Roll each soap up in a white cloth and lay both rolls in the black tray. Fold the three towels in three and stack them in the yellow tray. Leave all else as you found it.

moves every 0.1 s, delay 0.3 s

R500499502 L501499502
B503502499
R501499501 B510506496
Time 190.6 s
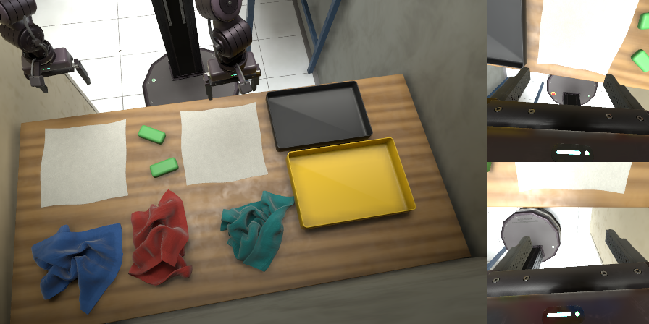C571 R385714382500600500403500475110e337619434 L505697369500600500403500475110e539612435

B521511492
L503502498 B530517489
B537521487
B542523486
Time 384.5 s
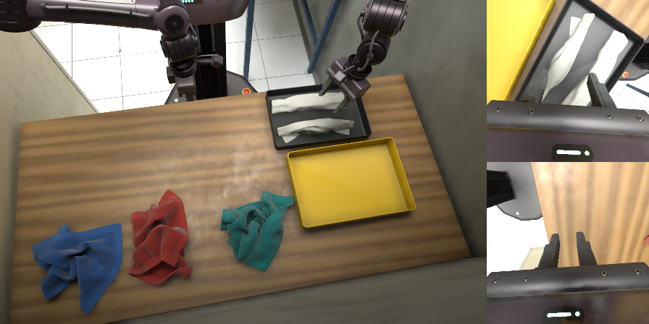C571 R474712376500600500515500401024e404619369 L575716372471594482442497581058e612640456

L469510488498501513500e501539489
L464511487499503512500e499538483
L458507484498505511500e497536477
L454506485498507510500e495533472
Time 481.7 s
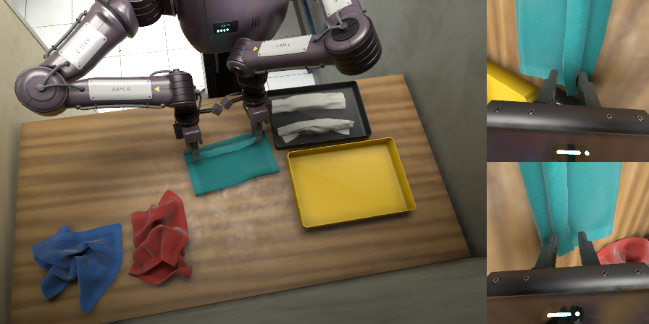C571 R477743340510589455528454416030e406655344 L525743356512589455473546584023e565634360

R512499495513500503500 L496500489513500504500
R513499495516500503500 L494500487515500504500
R513500495516500503500e513492491 L494501487516500504500
R512502495515500503500e518489490 L495502488515500504500
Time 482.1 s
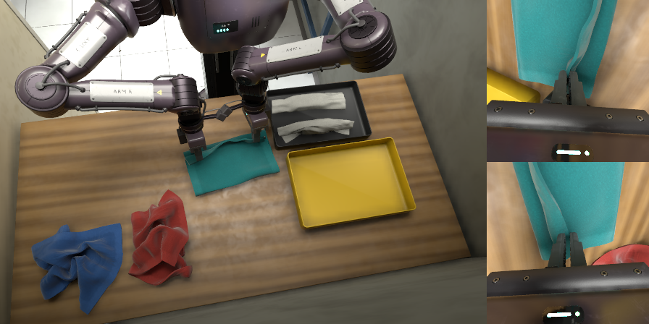C571 R480743338507594466529465411000e408654342 L524743353509594466471535589003e572633361

R510504496513500503500e518491491 L497505490513500504500
R507507498511500503500e514499493 L498508493511500504500
R504509500508500502500 L498509497508500503500
R502509502505500501500 L498509500504500501500
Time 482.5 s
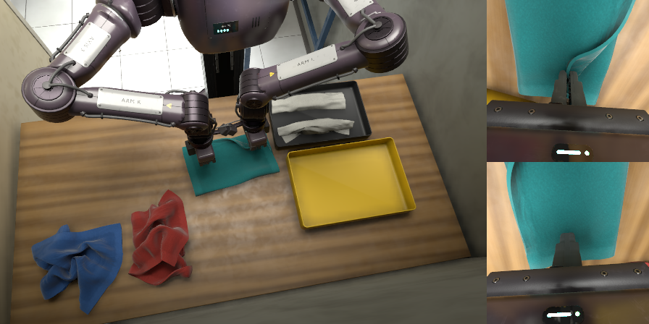C571 R486744335503599489530489405000e414650339 L521744347504599489470512595003e580634363

R500507505 L499507504502500500500
R498504508 L498505508
R498502510 L498504511
R498500511 L498503513
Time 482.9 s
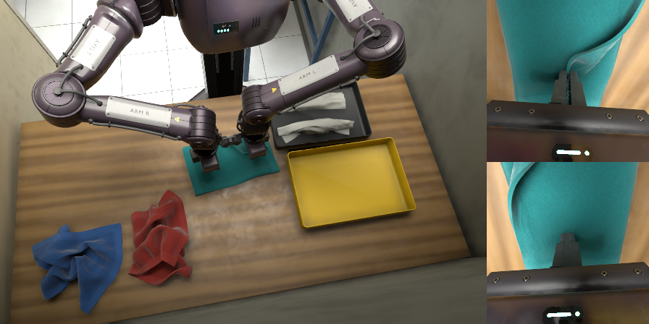C571 R487748335500600500530500405000e419651336 L520748346501600500470501595003e580639362

R497500512 L498503515e500500500
R497500512 L498502515
R498499511 L497502515
R498499512 L498503515
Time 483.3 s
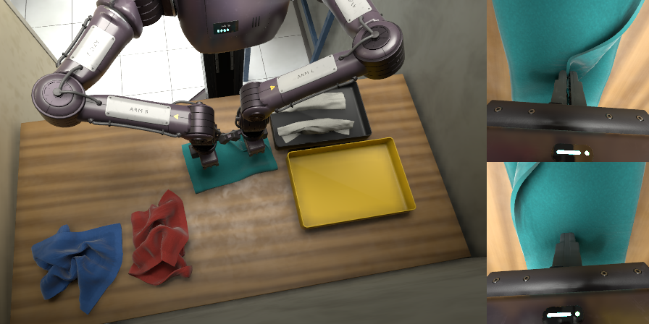C571 R486749340501600500530500405000e418652337 L519748349501600499470501595003e580639362

R498499512 L498503515
R498499512 L498502515
R498499512 L498502515
R498499512 L498502515
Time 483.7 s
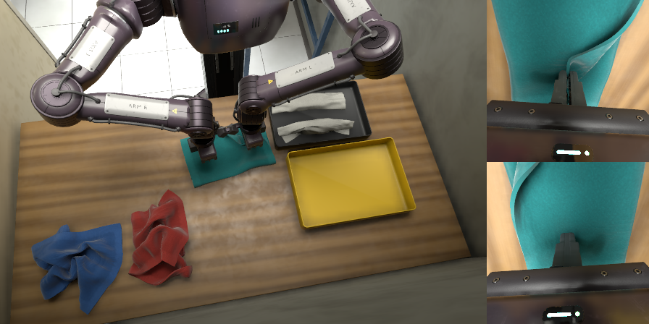C571 R485749344501600500530500405000e417653337 L518748354501600499470501595003e579639362

R498499511 L498501514
R498499510 L498501512
R499499507 L499501510
R500499505 L500501508
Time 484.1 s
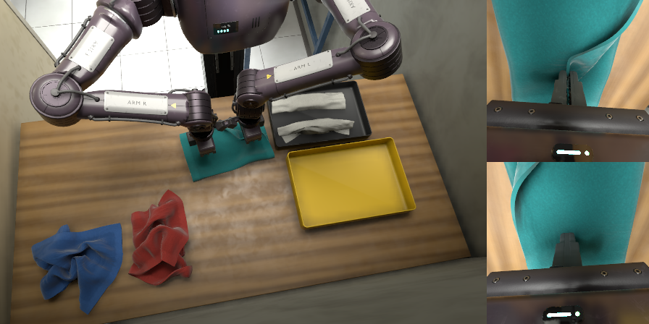C571 R484749348501600500530500405000e416653337 L517748359501600499470501595003e579639361

R500499503e504496500
Re501496499
L501502503
hold
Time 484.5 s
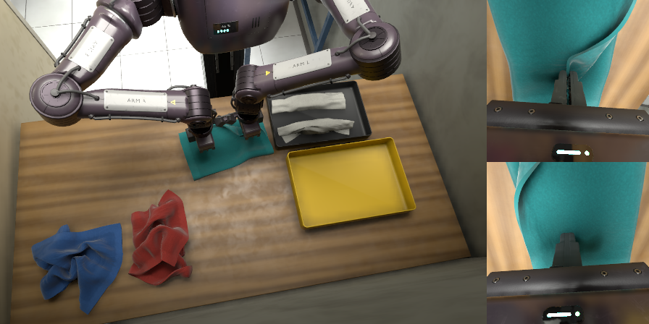C571 R483748351500600500530500405000e416653337 L516748361501600500470501595003e578639361

hold
hold
R501499501
R502499501
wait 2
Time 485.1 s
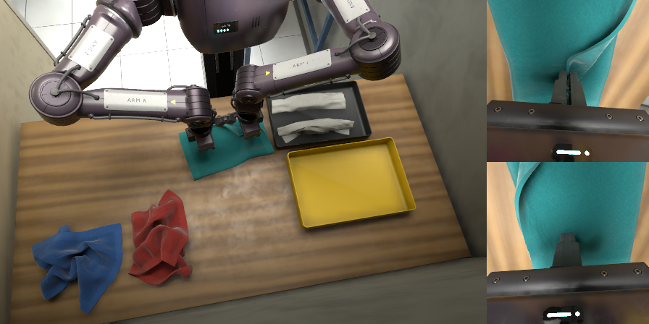C571 R483748351500600500530500405000e416652337 L516748361501600500470501595003e578640361

hold
L501500503
L501498503
L502494504
L503491504
L504489504
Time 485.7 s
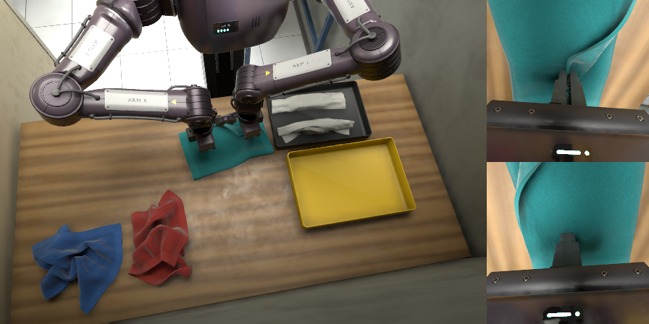C571 R484748351500600500530500405000e417653337 L516748361501600500470501595003e579639361

L504489505499500500500
L504490507498500500500
L505492510498500500500
L505495511497500500500e502492503
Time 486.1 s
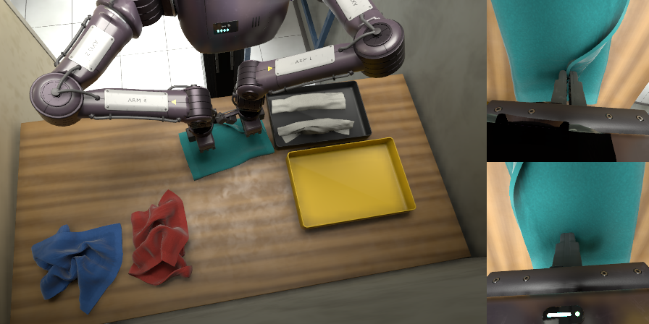C571 R484748351500600500530500405000e417652337 L517744363501600500470500595003e581637362

L505497512496500499500e499494501
L504499514496500499500
L503501514497500499500
L503504513497500499500
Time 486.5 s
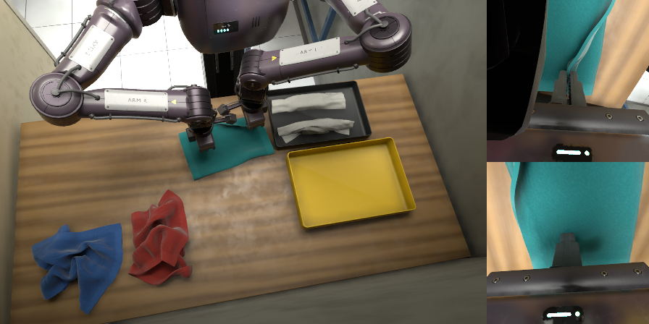C571 R484748351500600500530500405000e417653337 L519741367501600495470505595003e581634363

L502506512496500499500
L501507512496500499500
L500508512496500499500
L500508510497500499500
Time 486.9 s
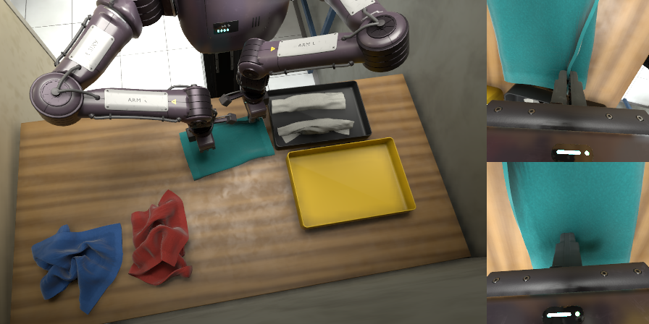C571 R484748351500600500530500405000e417653337 L521742372502599490470510595003e579635362

L500507508498500499500
L500505505498500500500
L500503504498500500500
hold
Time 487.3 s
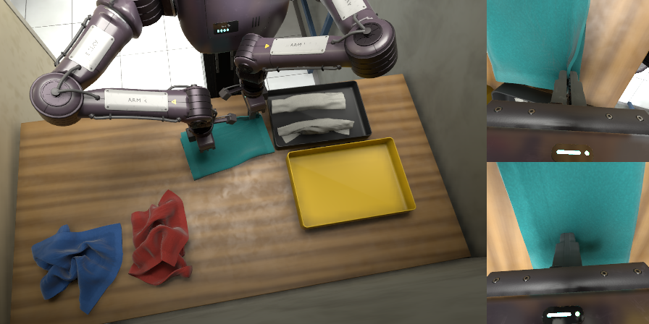C571 R483748351501600500530500405000e417653337 L521746376504599485470515594003e573638360

hold
L501500501
hold
hold
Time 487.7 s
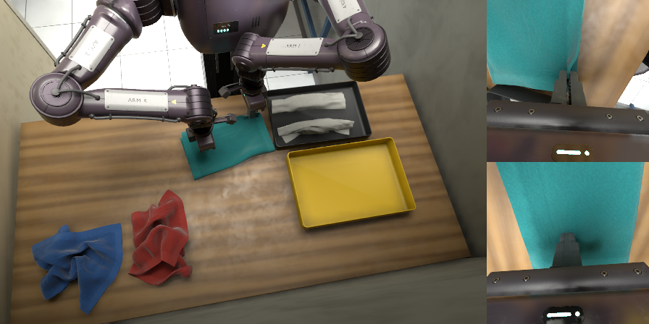C571 R484748351501600500530500405000e417653337 L521747377504599483470517594003e572639360

hold
L501500501500500500521
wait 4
L500499501
hold
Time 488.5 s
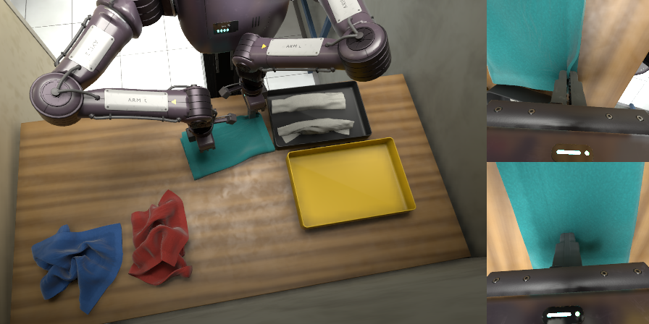C571 R484748351501600500530500405000e417653337 L521747377504599484470517594008e572639360

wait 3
L500500502
L500500504501500500500
L500500506502500500500
L500501507503500501500
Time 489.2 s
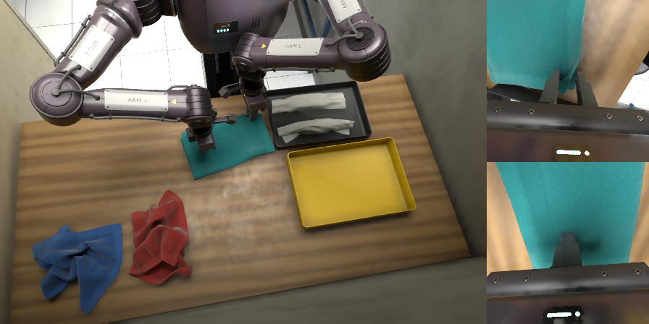C571 R484748351500600500530500405000e417653337 L521747377504599484470517594024e572639360

L499501508504500501500
L499501510505500501500
L498500510506500502500
L498500510506500502500
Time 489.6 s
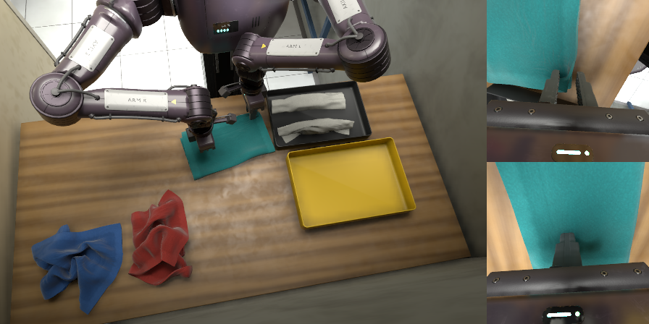C571 R483748351501600500530500405000e417653337 L520747379503599487470513595024e573640360

L499500509505500501500
L499500508504500501500e505499501
L500500505503500501500
L500500504
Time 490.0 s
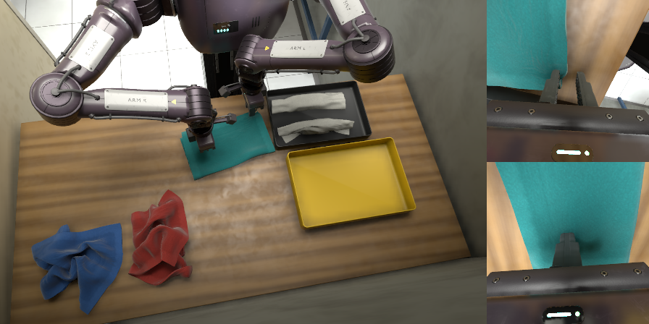C571 R484748351500600500530500405000e417653337 L519747383501600496470504595024e576641360

hold
hold
hold
R500497501500500500540 L501498501500500500536
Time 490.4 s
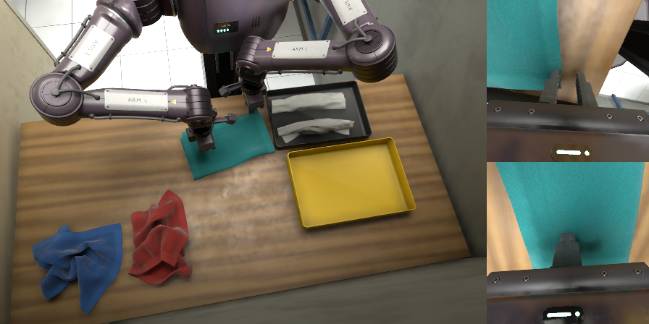C571 R484748351500600500530500405000e417653337 L519748385501600500470500595024e577641361

R500494501500500500540 L501495500
R499490502500500500540e500489501 L500491498
R496487503500499501540e501482500 L500488496500499501500
R493486507500498501540e494486503 L500487492500498501500
R490487511500498500540e490491506 L500489487500498500500
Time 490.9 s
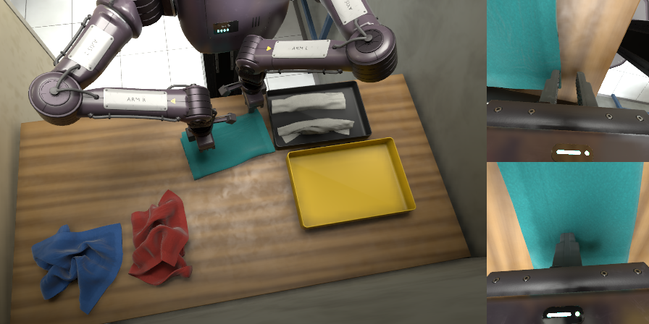C571 R483747351501600500530500405000e416652338 L519747385501600500470500595025e577640361

R487490512500498500528e485497508 L499491485500497500500
R486493511500498500500e488498508 L498494485500497500500
R489497509500498501500 L499497489500498500500
R494497506 L500497493
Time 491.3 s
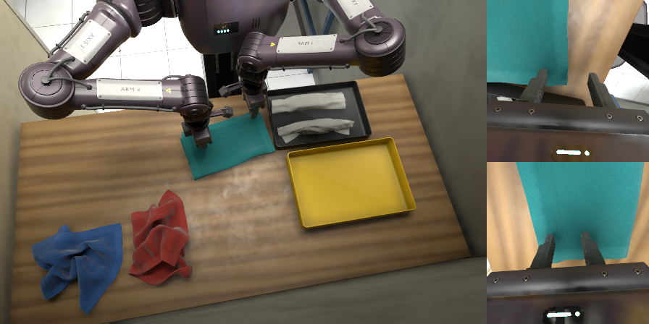C571 R480741354500600500533500405053e412646340 L519741380500600500467500595060e581636363

L501499497500499501500
hold
R501499502
hold
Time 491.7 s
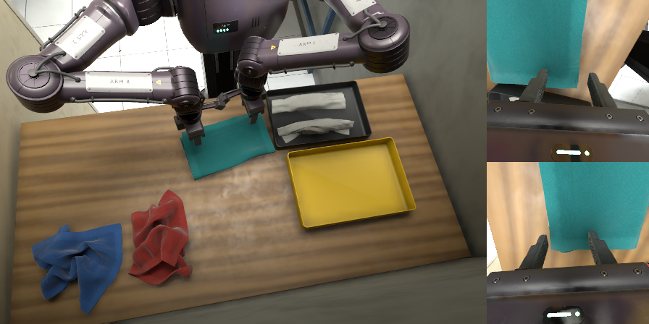C571 R475740357500600500535500406060e409645342 L518740376500600500465500594060e581635363

R500500501
R501501500 L501500500
R501502499 L501502499
R501504497500499500500 L502505496
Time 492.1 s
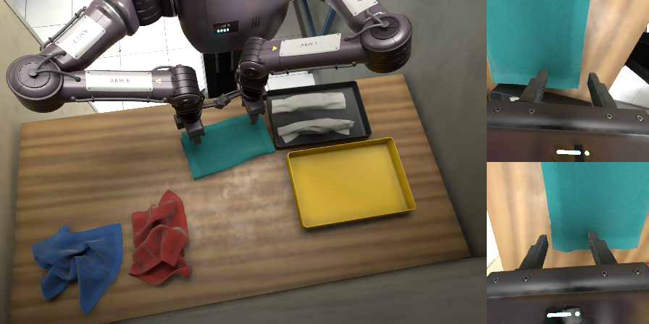C571 R475739357500600500535500406060e409645342 L518740375499600500464499593060e582635363

R502507495 L503506494500501499500
R502509494 L504508493
R502509494 L504509492
R503509494500500499500 L504509493499500500500
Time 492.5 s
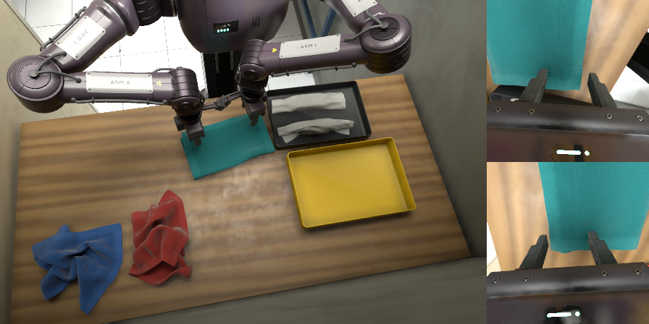C571 R476741356500600500535500407060e410646342 L519741374499600500464499593060e582636363

R503509495 L503509494
R501508497 L501508497
R500507500 L501507499
R501504500 L501505501
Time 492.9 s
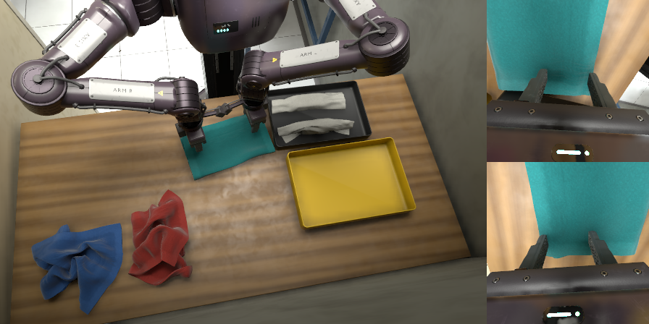C571 R476745353500600500536500407060e410648341 L520745370500600500465500594060e583638363

R501502501 L501502501
hold
hold
L500500501
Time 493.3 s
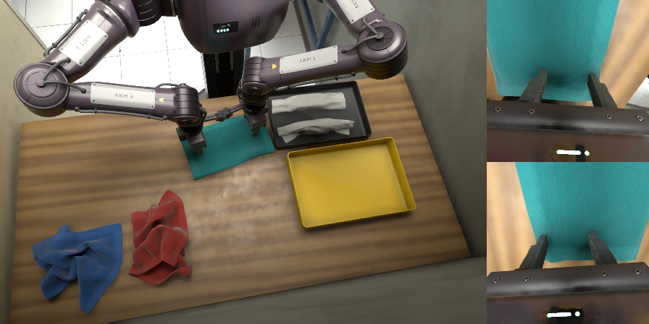C571 R477748352501600500536500407060e410650341 L520748369500600500465500594060e582640362

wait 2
R501500501
R501501501 L501501501
hold
R500501501 L500501501
hold
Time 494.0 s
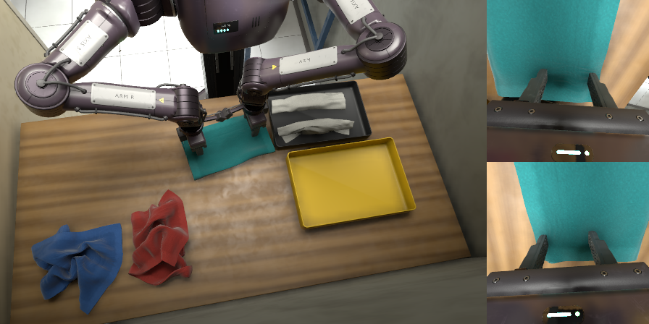C571 R477749352501600500536500407060e410650341 L520749369500600500465500594060e582641362

hold
hold
R501500501500500500497 L501500501500500500497
L501501501
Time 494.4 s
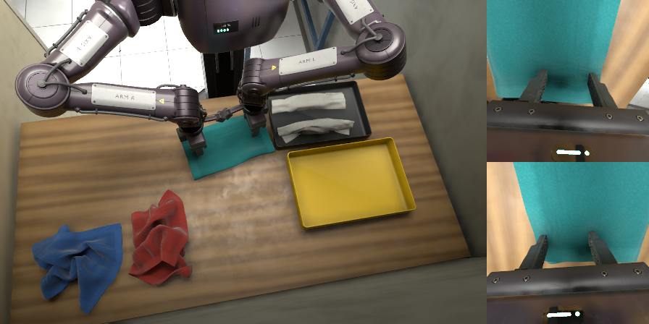C571 R477749352501600500536500407060e410650341 L520749369500600500465500594060e582641362

R500501501
L500501502500500500497
R501501501 L500501502
R501501502500500500497 L501501501500500500497
L501501501
R500501501500500501497 L501501501500500500497
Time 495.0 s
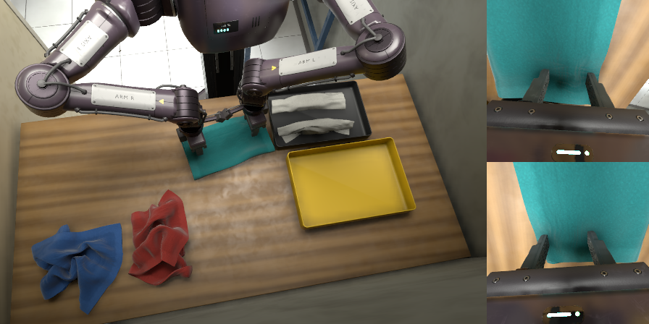C571 R477749352501600500536500407057e410651341 L520749369500600500465500594054e582641362

hold
R500501501500500500497 L501502501500500500497
hold
R500502501500500500497 L500501502500500500497
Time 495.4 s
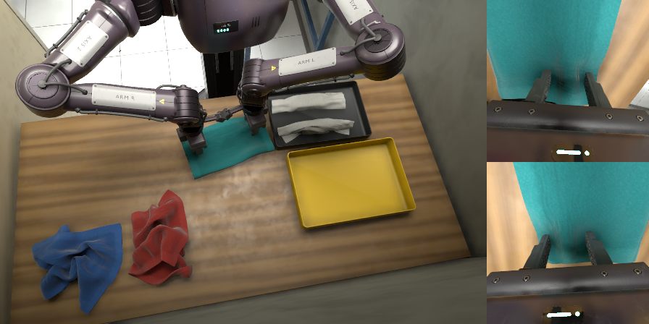C571 R477750352500600500536500407052e411651341 L520750369501600500465501594049e582641362

hold
R500501501500500500497 L501502501500500500497
hold
R500502501500500500497 L500501502501500500497
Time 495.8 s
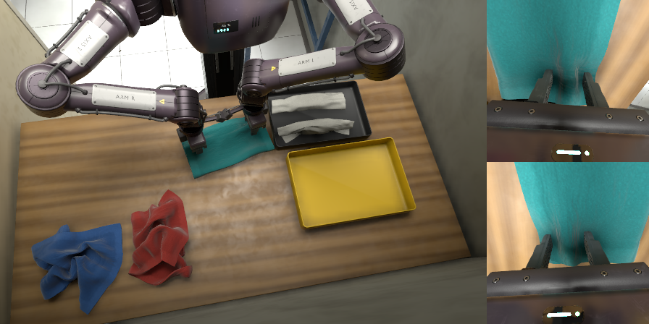C571 R477750352501600500536500407047e410651341 L520750369501600499465501594044e582641362

hold
R500502501500500501497 L501502501500500500497
hold
R500502501500500500497 L501502501500500500497
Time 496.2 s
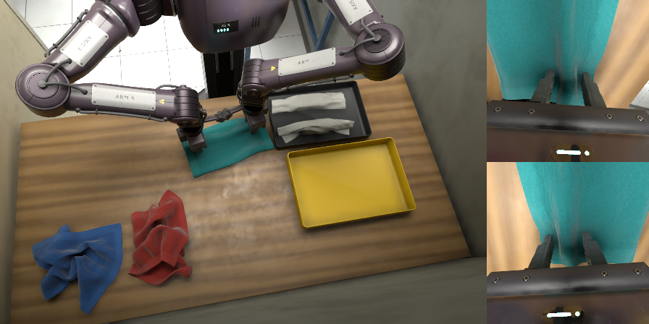C571 R477750352501600500536500407043e410651341 L520750369501600500465500594039e582641362

hold
R500502501501500500497 L501502502500500500497
hold
R500502501500500501497 L501502501501500500497
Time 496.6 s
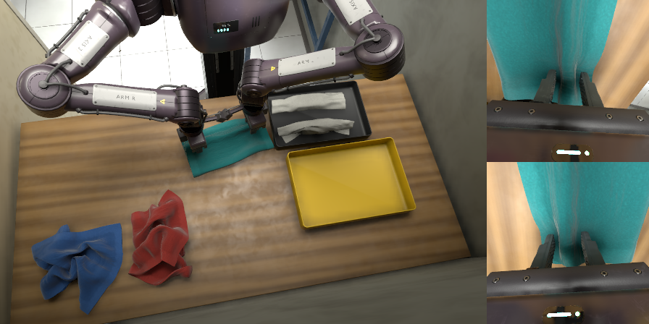C571 R477750352500600500536500407038e410651341 L520750369501600500465501594035e582641362

hold
R500502501500500500497 L501501502500500500497
L501502502
R500501502500500500497 L500502502500500500497
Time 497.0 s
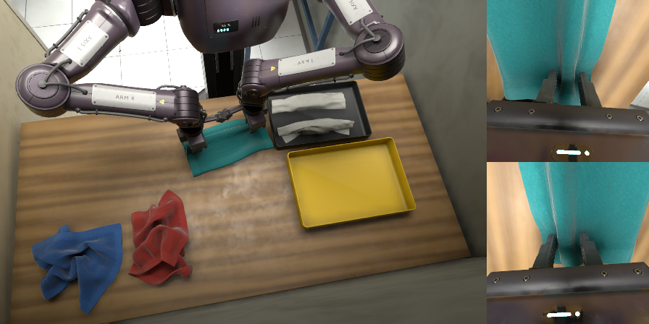C571 R477750352500600500536500407035e411651341 L520750369501600500465500594031e582642362

hold
R500502501500500501497 L501502501500500501497
hold
R500502501500501500497 L501502501501500500497
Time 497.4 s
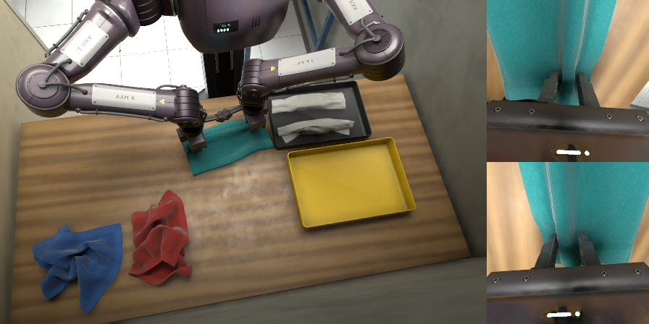C571 R477750352501600500536500407030e410651341 L520750369501600499465501594027e582642362

hold
R500502501501500500497 L501503502500500500497
hold
R500502501500500500497
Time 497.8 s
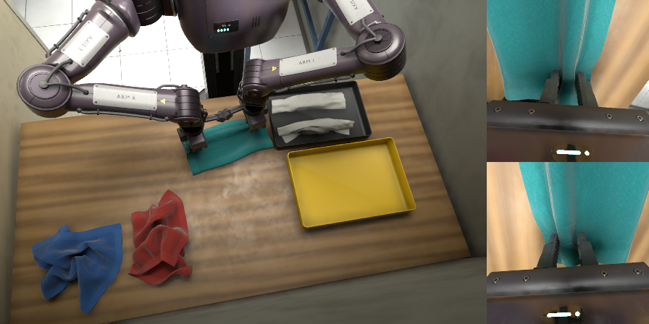C571 R477750352501600500535500406027e410651341 L520750369500600500465500594024e582642362

hold
R499502501500500501497 L501502502
hold
L501502501500500500497
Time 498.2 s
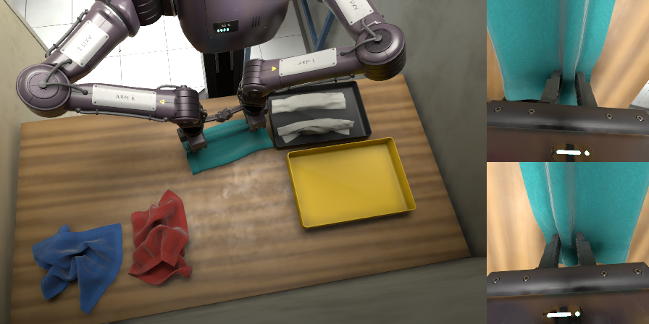C571 R477750352501600500536500407023e410651341 L520750369500600500465500594023e582642362

hold
hold
L501503501
hold
hold
L501502501
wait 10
R500502501500500500495 L501503501500500500495
hold
hold
hold
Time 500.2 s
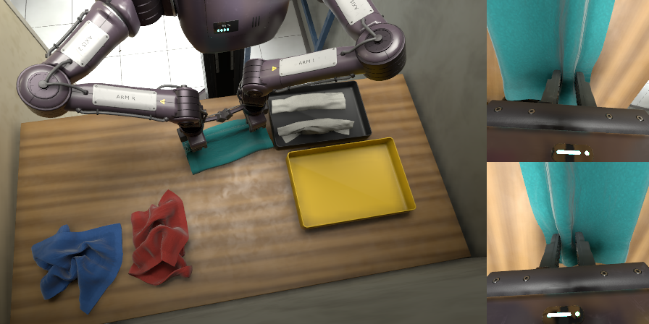C571 R477750352500600500536500407022e411651341 L520750369500600500465500594021e582642362

L501502501500500500495
hold
hold
R500501501500500501495
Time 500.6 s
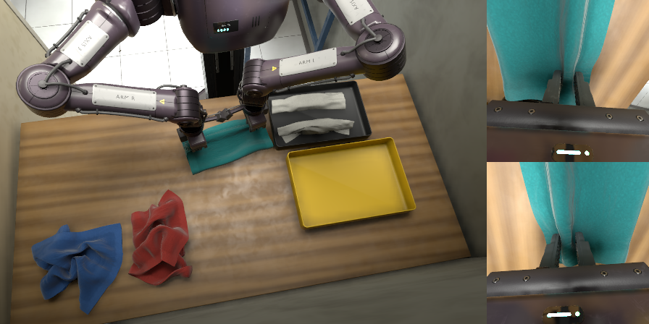C571 R477750352501600500536500407022e410651341 L520750369500600499466500594017e582642362

L501503502500500500495
R500502501500500500495
hold
hold
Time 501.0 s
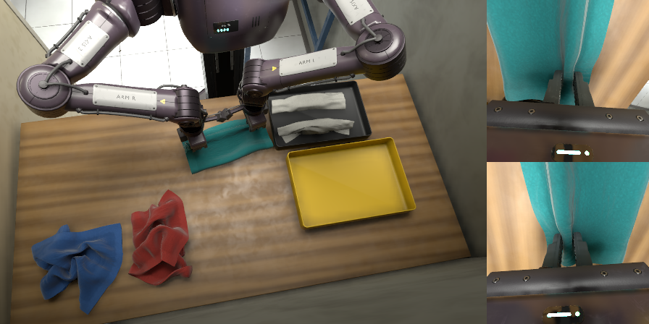C571 R477750352500600500536500407016e411651341 L520750369500600499466501594016e582642362

R499500501 L501501501
R499499500500501500495 L501499501
R500496500 L501497501501500499505
R500492500500500501500 L501493501
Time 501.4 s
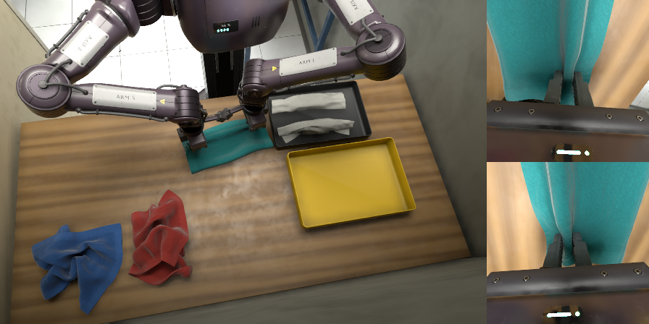C571 R477750352501600500536500407015e410651341 L520750369500600499465501594016e582642362

R500490500 L501490501500500500500
R501488500500500500505 L501487500
R502484499 L502485499
R502481498 L502482497
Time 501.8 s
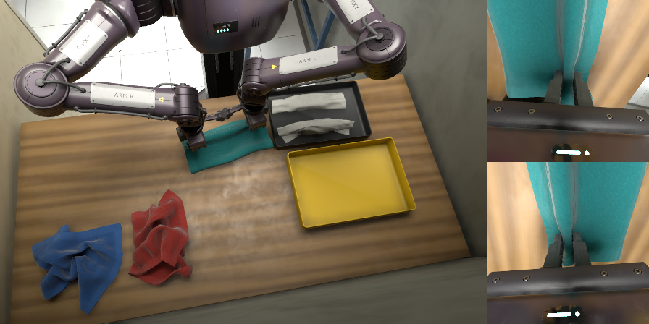C571 R477747352500600501536501407014e410649341 L520747369500600500465500594015e583640363

R503479496500501501500 L503479495
R504476494500502501500e504481500 L505476494500501500505
R505474494e505474501 L506475493e508481509
R505474494499502500500e505472503 L506474492501501500500
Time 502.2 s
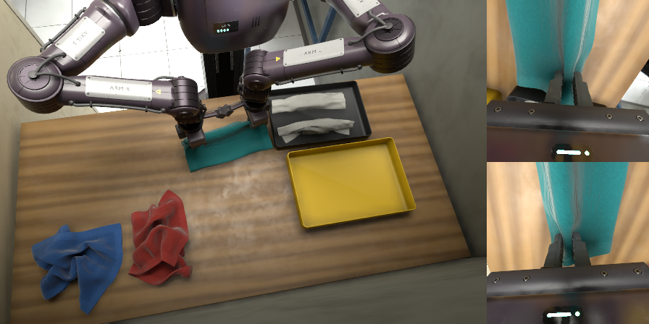C571 R477739350500600501535500406014e409646342 L521739367500600500465500594015e585635364

R506475493e506473503 L507474492501502500500
R508476492500502500500e508477502 L509476491500502500500
R511478491500502501500e511477500 L512478489
R513480490500502501500e512481499 L513480488500502500500
